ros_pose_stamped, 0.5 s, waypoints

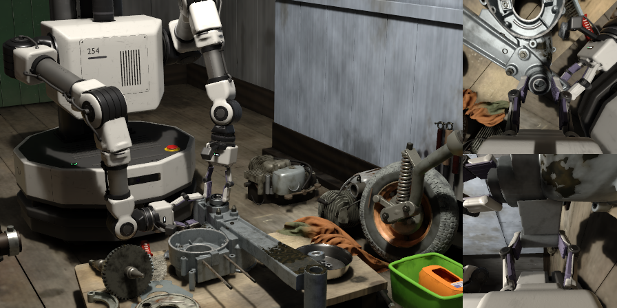R 445 107 161, 0 100 0, 0 0 -100, 61. L 531 124 228, 6 -17 -98, -81 -59 5, 42. Camera 2130 -674 891, -85 45 -30, 47 88 -1
right_pose: {position: {x: 0.4455, y: 0.1068, z: 0.1606}, orientation: {x: -0.706, y: 0.000, z: 0.000, w: 0.709}}
right_gripper: {position: 0.0615}
left_pose: {position: {x: 0.5307, y: 0.1236, z: 0.2285}, orientation: {x: 0.888, y: -0.450, z: 0.063, w: 0.062}}
left_gripper: {position: 0.0418}

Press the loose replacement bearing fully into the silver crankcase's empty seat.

right_pose: {position: {x: 0.4458, y: 0.1062, z: 0.1589}, orientation: {x: -0.706, y: 0.000, z: -0.001, w: 0.708}}
right_gripper: {position: 0.0497}
left_pose: {position: {x: 0.5314, y: 0.1241, z: 0.2245}, orientation: {x: 0.889, y: -0.451, z: 0.061, w: 0.059}}
left_gripper: {position: 0.0280}
